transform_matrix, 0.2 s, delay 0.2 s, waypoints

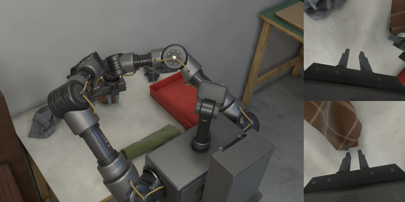R 579 13 27, 0 0 -100, -26 -97 0, 23. L 523 170 111, 0 0 -100, -2 -100 0, 30. Base. Camera -474 658 1212, 56 -46 -69, -61 -79 3
right matrix: 0.967 -0.255 -0.003 0.579 -0.255 -0.967 -0.002 0.013 -0.002 0.003 -1.000 0.027; gripper: 0.023
left matrix: 1.000 -0.018 0.000 0.523 -0.018 -1.000 -0.001 0.170 0.000 0.001 -1.000 0.111; gripper: 0.030
base: 0.000 0.000 0.000

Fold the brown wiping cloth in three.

right matrix: 0.970 -0.245 -0.001 0.598 -0.245 -0.970 -0.002 0.009 0.000 0.002 -1.000 0.015
left matrix: 1.000 -0.018 0.000 0.524 -0.018 -1.000 -0.001 0.170 0.000 0.001 -1.000 0.111
